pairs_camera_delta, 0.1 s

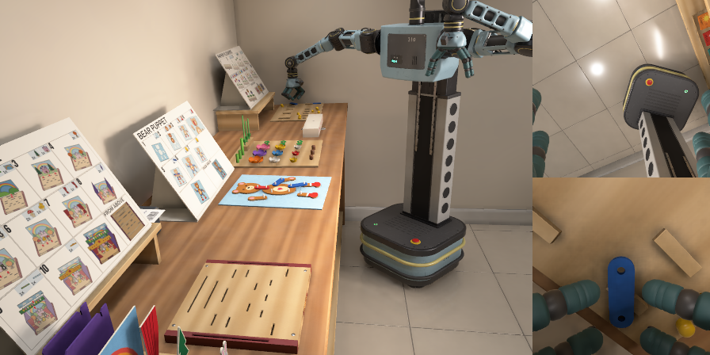R 161 -447 2560, 7 93 37, -83 26 -50, 24, tips 19 -20 109, 19 20 109, -19 20 109, -19 -20 109. L 625 -358 1493, 7 93 36, -77 -18 61, 112, tips 19 66 131, 19 -66 131, -19 -66 131, -19 66 131. Base. Camera 1343, -7 -93 -37

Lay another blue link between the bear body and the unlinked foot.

R: position x=+0 y=+3 z=+1 grip=-1 thumb thumb_x=+0 thumb_y=+1 thumb_z=+0 index index_x=+0 index_y=+0 index_z=+0 middle middle_x=+0 middle_y=+0 middle_z=+0 ring ring_x=+0 ring_y=+0 ring_z=+0 | L: position x=+0 y=+0 z=+0 rotation rx=+0.1 ry=+0.0 rz=+0.0 | base forward=+0 left=+0 turn_left=+0.0
